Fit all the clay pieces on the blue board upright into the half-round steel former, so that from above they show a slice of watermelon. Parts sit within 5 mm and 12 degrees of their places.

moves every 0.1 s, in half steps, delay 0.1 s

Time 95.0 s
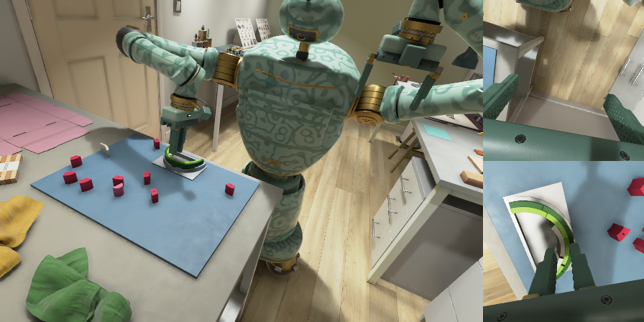C533 R463597404490597480457478412018e418540465 L586537387500600501594500466110e649517377

R390496515513518493500
R384500515513518493500
R380504517513518493500
R380506517513518493500
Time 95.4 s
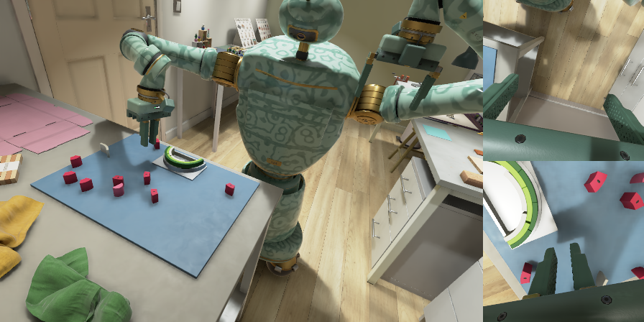C533 R438596407494599490445489417018e417545481 L586537387500600501594500466110e649517377

R386508517513518493500
R398508515511516494500
R428508511507512496500
R459506505504508499500
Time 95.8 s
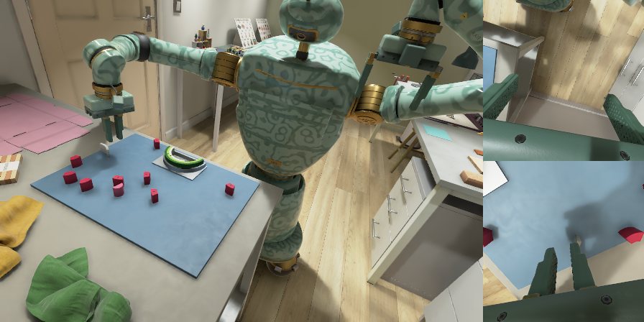C533 R417597410500600498435499424018e417546482 L586537387500600501594500466110e649517377

R483502503
R496500501
hold
hold
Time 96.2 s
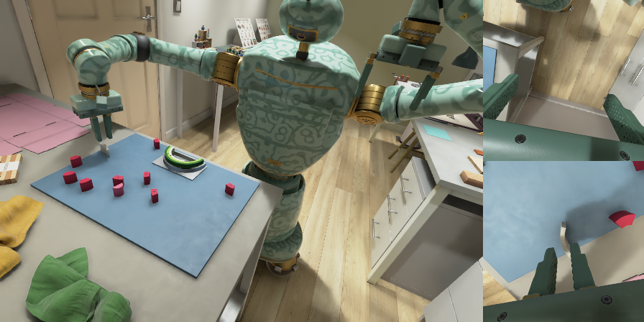C533 R412598410501600500433501426018e417547482 L586537387500600501594500466110e649517377

hold
hold
hold
R501498499
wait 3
R500510503
